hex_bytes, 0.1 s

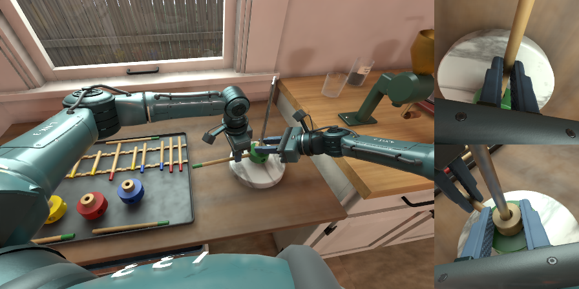R 140 451 448, -78 47 41, 46 0 89, 30. L 63 477 426, 10 99 4, -29 -1 96, 11. Base. Head 21 45. Camera 554, 0 71 71, 100 0 0

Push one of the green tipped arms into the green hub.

8047FC80980E800803D1D7C38007FF8067F1803FF0800800800800800
